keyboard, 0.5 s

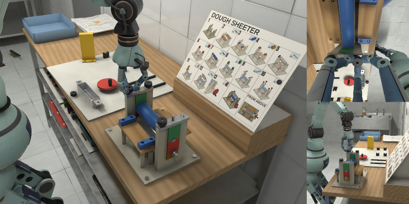R -66 455 755, -1 100 0, -100 -1 -7, 20, tips 0 -18 146, 14 9 146, -17 9 146. Base. Camera 660, 1 56 83, 100 -2 0

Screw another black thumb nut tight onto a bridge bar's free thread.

> a1 r1 e1 z4 thumb 0 -19 8 index 21 13 12 middle -20 16 11
